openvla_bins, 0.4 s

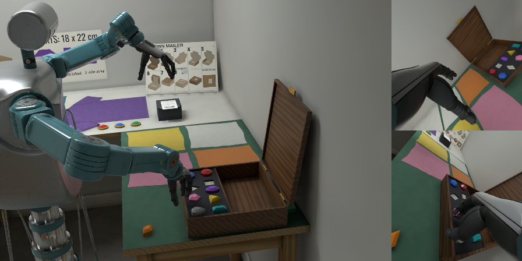R -49 213 1474, 5 91 41, 43 -39 81, 42, tips 15 18 125, 21 75 126, 4 75 125. L -145 -198 1693, 5 91 41, -100 4 2, 96, tips 15 12 123, 21 -106 124, 4 -106 125. Base. Camera 899, -5 -91 -41

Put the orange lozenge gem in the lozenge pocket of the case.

103 134 121 126 78 105 113 128 128 128 128 128 128 128 128 128 128 128 128 128 128 128 255 128 128 128 128 128 128 128 128 128 128 128 128
